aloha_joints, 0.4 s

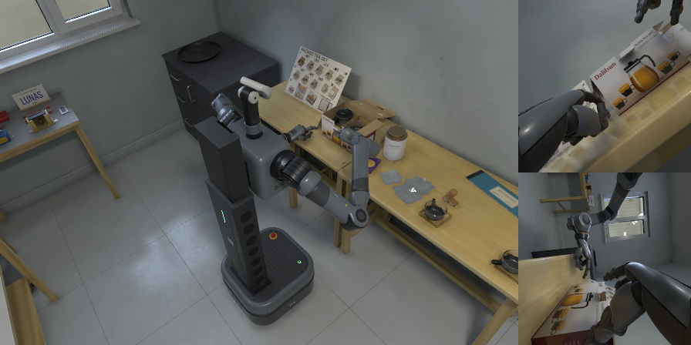R joints 19 47 -19 120 101 -47 -88, 545 -47 881, 60 54 -59, -38 84 39, 71, tips 17 -13 122, 29 106 123, 6 44 75, -13 40 67. L joints 33 76 -87 117 -57 -63 132, 517 199 759, 72 -5 -69, -69 6 -73, 0, tips 35 -77 95, 30 -110 120, 6 -40 65, -13 -37 59. Torso joints 532. Base. Camera -552 -997 2055, 37 62 -69, 79 -60 -11
[0.578, 1.326, -1.515, 2.041, -0.997, -1.103, 2.302, 0.00, 0.035, -0.077, 0.095, 0.030, -0.110, 0.120, 0.006, -0.040, 0.065, -0.013, -0.037, 0.059, 0.336, 0.826, -0.335, 2.096, 1.756, -0.825, -1.539, 0.74, 0.017, -0.013, 0.122, 0.029, 0.106, 0.123, 0.006, 0.044, 0.075, -0.013, 0.040, 0.067, 0.532, 0.000, 0.000, 0.000]

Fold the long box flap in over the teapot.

[0.634, 1.285, -1.512, 1.960, -0.957, -1.052, 2.328, 0.00, 0.035, -0.077, 0.095, 0.029, -0.110, 0.120, 0.006, -0.040, 0.064, -0.013, -0.037, 0.059, 0.411, 0.778, -0.348, 1.970, 1.781, -0.864, -1.595, 0.74, 0.017, -0.013, 0.122, 0.029, 0.106, 0.123, 0.006, 0.043, 0.075, -0.013, 0.040, 0.066, 0.532, 0.000, 0.000, 0.000]
